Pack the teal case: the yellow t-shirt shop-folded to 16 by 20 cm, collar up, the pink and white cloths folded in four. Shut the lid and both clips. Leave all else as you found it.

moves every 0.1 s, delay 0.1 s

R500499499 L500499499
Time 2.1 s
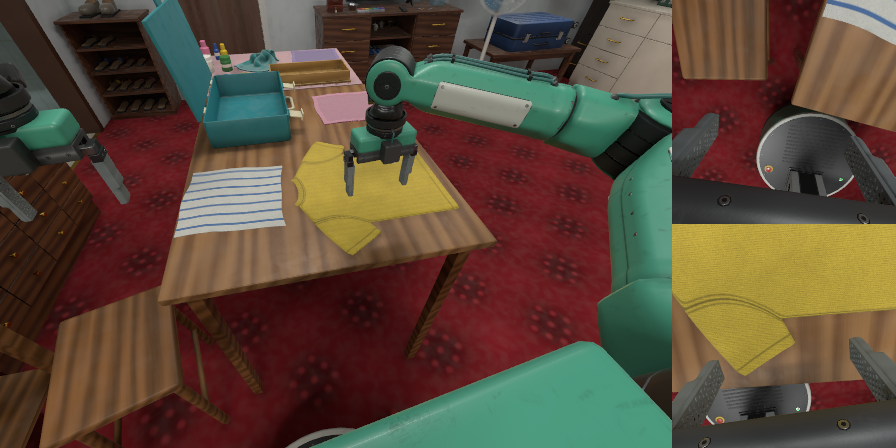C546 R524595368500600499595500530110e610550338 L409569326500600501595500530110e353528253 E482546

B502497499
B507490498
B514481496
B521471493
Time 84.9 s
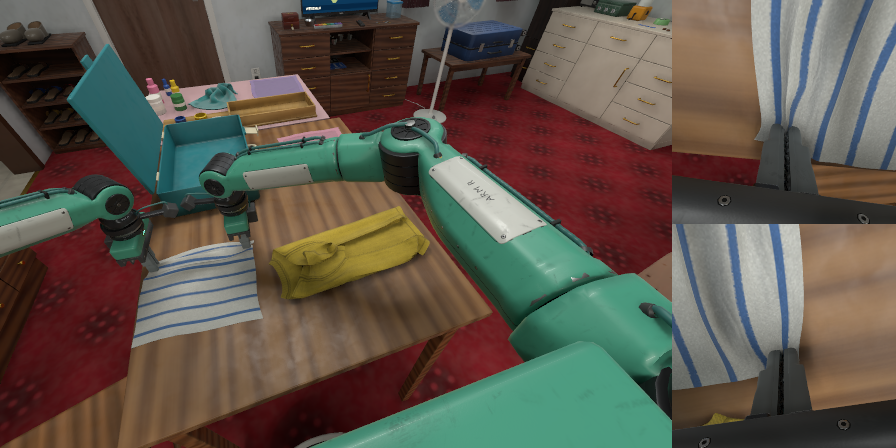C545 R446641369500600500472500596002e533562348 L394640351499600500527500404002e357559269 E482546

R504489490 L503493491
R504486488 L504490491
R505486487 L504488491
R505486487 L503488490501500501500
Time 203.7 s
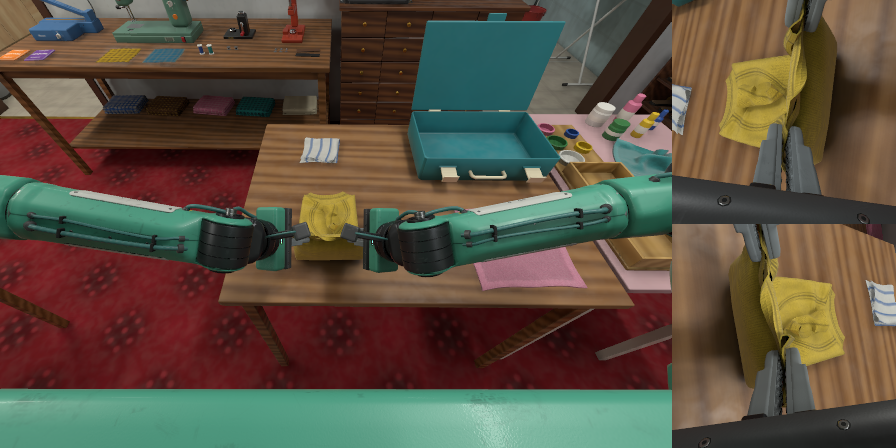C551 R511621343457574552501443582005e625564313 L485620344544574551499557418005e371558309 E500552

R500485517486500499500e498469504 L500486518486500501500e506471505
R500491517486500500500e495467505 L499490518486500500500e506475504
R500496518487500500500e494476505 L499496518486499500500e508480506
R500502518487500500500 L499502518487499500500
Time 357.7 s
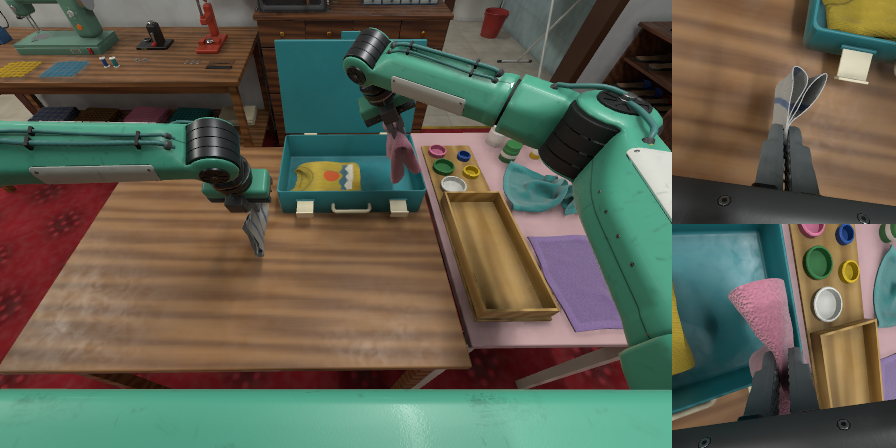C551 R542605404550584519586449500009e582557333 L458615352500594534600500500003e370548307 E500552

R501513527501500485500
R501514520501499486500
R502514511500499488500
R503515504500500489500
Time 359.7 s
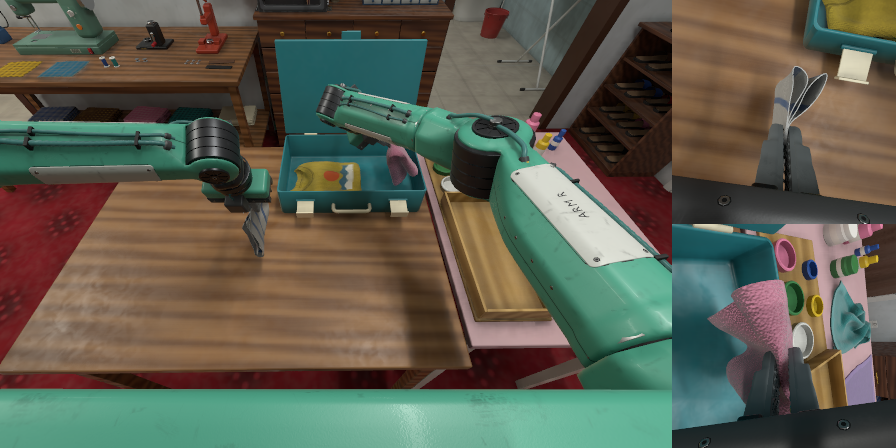C552 R544621416576561520562422501009e558567333 L458615352500594534600500500003e370548307 E500552

hold
hold
hold
hold
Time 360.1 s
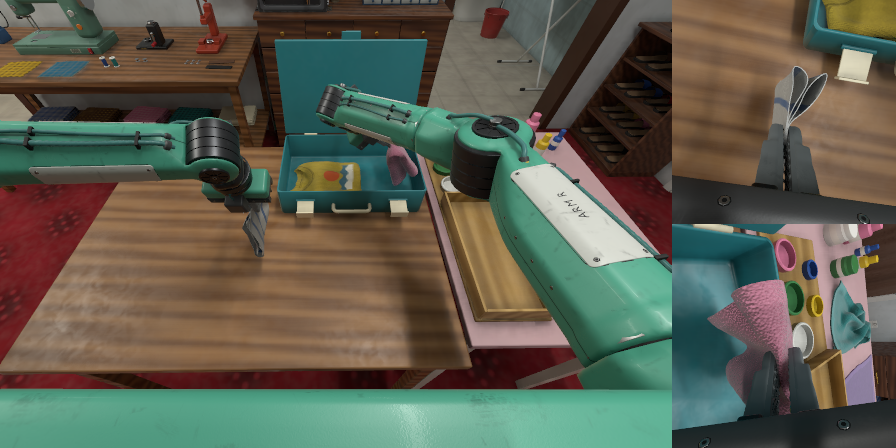C552 R544621416576561520562422501009e558567333 L458615352500594534600500500003e370548307 E500552

hold
hold
R504500499
R507502499
R510504498e502501500
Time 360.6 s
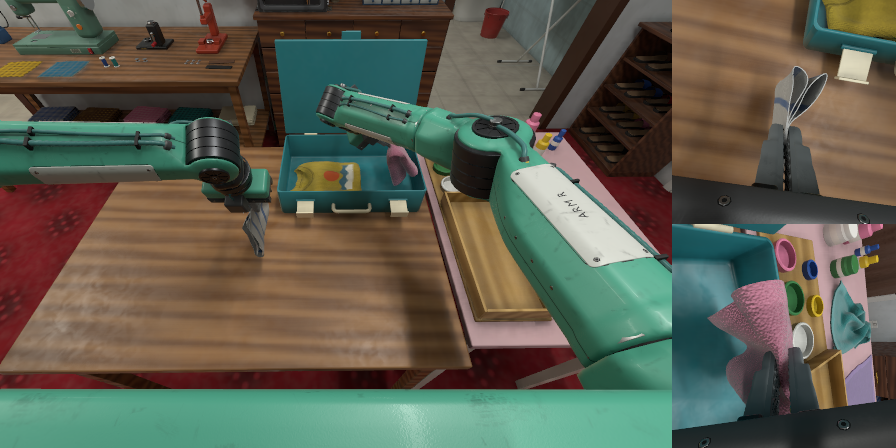C552 R545621416576561520562422501009e559567333 L458615352500594534600500500003e370548307 E500552

R510505498501500499500
R510506498
R510508499
R509510499
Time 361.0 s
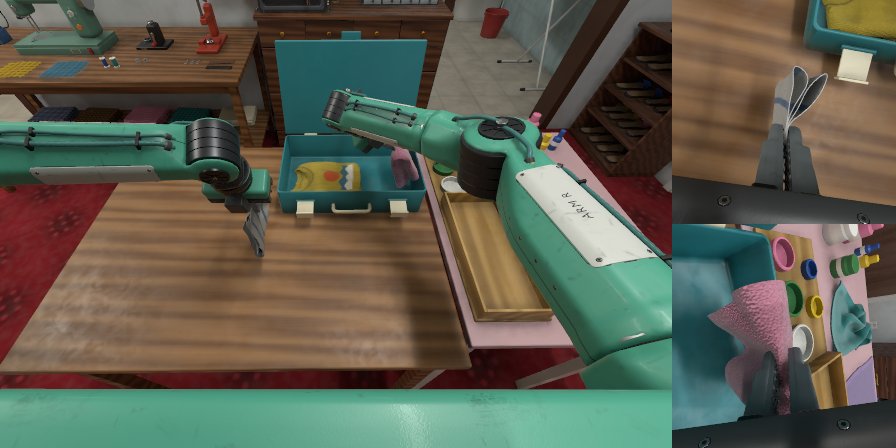C552 R549625416577561521562421500009e562568333 L458615352500594534600500500003e370548307 E500552

R508513499
R506514498
R502513498500500500500
R495513498500500501500
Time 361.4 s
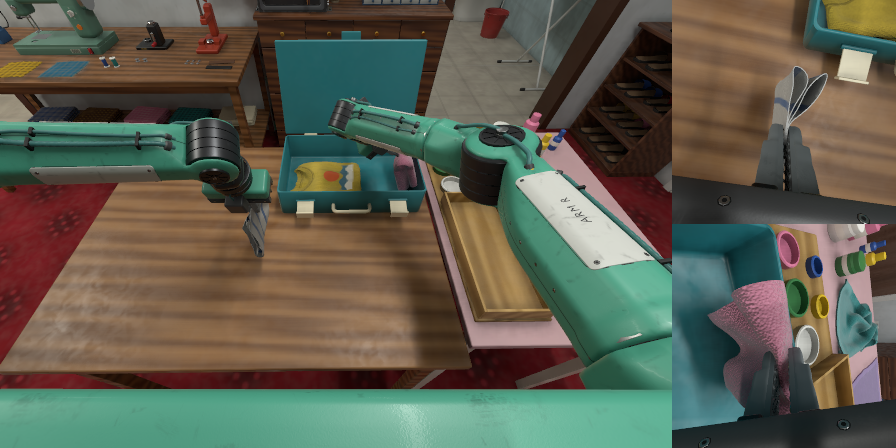C552 R551631416577561520562422500009e562572333 L458615352500594534600500500003e370548307 E500552

R488513498500500502500
R485512498500500503500
R485512498500499504500
R486512498500499505500
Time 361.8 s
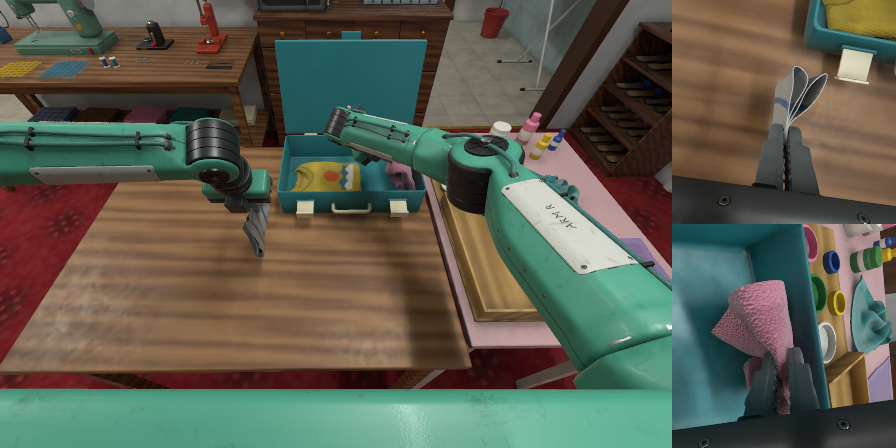C552 R546636416574564520565424500009e556575332 L458615352500594534600500500003e370548307 E500552

R487511498500500505500
R486511498500500505500
R487511498500500506500
R487511498500500507500
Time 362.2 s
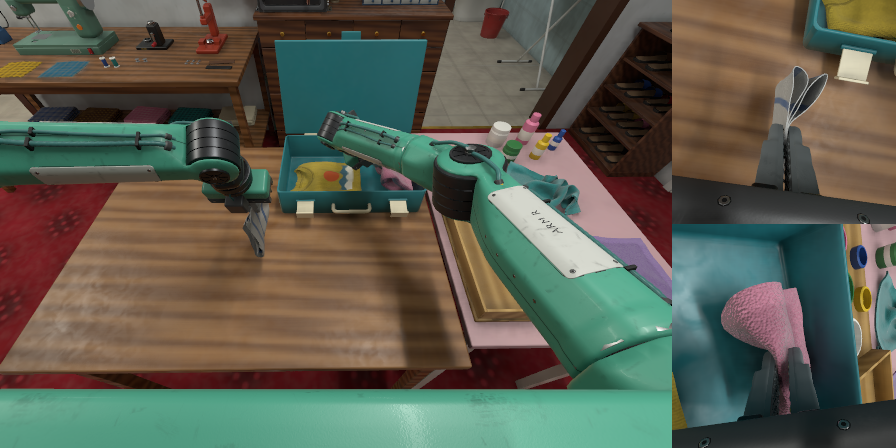C552 R540642416570569520570429501009e552578330 L458615352500594534600500500003e370548307 E500552

R489510499500500508500
R489510498500500508500
R490509498500500507500
R491508498500500506500
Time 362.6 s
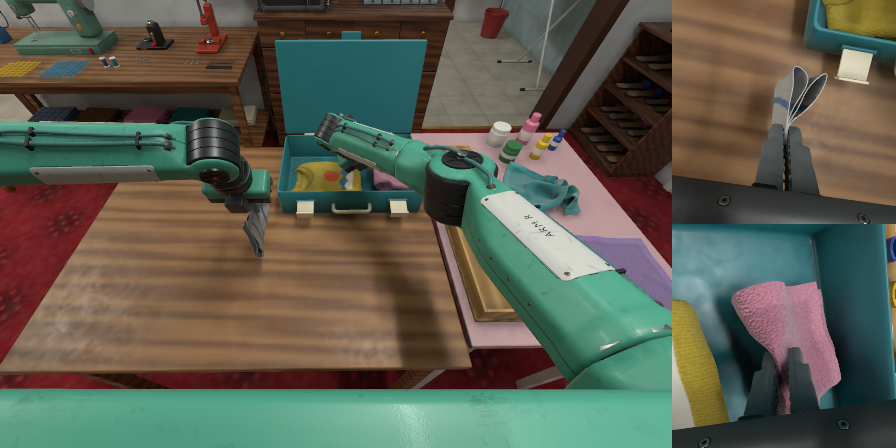C552 R534647416562576520577437500009e549580330 L458615352500594534600500500003e370548307 E500552

R492506498500500506500
R494505498500500505500
R496504498501500504500
R498502498
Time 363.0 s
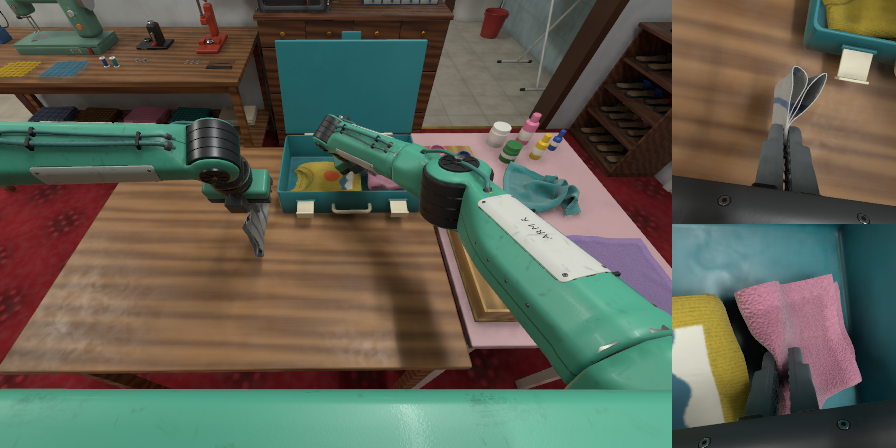C552 R531650416557580520582442501009e549581329 L458615352500594534600500500003e370548307 E500552

hold
R501499498500500501500
hold
R501498499500500500510
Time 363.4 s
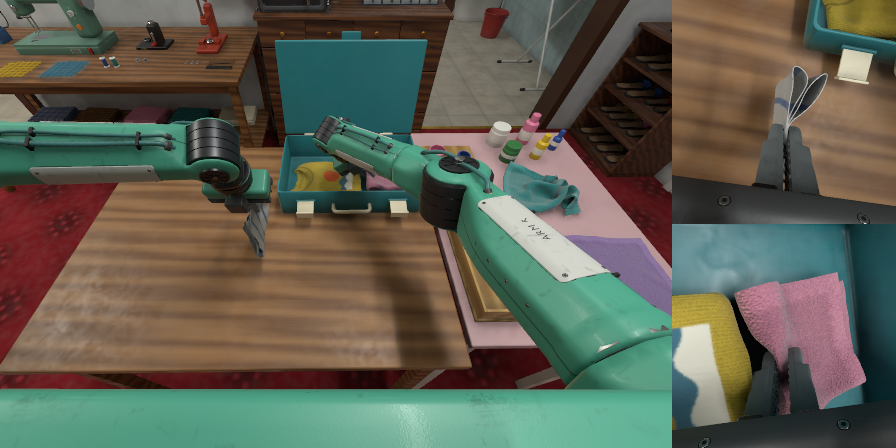C552 R530651416556580521582443500009e549581329 L458615352500594534600500500003e370548307 E500552

R500498498499500500509
R500497498499500501507
R499496498
R498495498500500502506
